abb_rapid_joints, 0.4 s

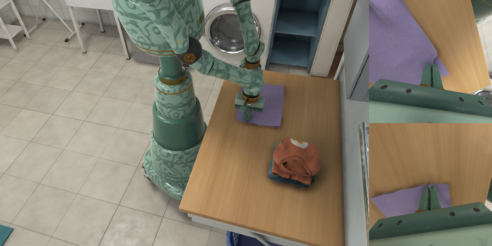R joints 18 -7 -19 42 159 74 88, 355 -107 815, -4 0 -100, -100 -2 4, 3. L joints 38 10 -96 51 68 -59 -63, 336 108 816, -2 1 -100, -69 72 2, 2. Torso joints 593. Base. Camera 405 -1047 1790, -23 64 -73, 96 27 -6
T_ROB_R: MoveAbsJ [17.9,-7.4,-18.7,42.0,159.2,74.1,88.3], vmax, fine, tool0;
T_ROB_R: g_MoveTo 2.9;
T_ROB_L: MoveAbsJ [38.3,10.3,-96.2,50.7,68.3,-58.8,-62.8], vmax, fine, tool0;
T_ROB_L: g_MoveTo 2.3;
Set_torso [593.3];
Set_base [0.0,0.0,0.0];

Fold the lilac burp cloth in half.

T_ROB_R: MoveAbsJ [16.7,-7.2,-18.9,43.8,158.5,74.5,88.5], vmax, fine, tool0;
T_ROB_R: g_MoveTo 9.9;
T_ROB_L: MoveAbsJ [38.1,11.2,-96.4,52.0,67.4,-58.5,-62.0], vmax, fine, tool0;
T_ROB_L: g_MoveTo 12.4;
Set_base [0.0,0.1,0.0];
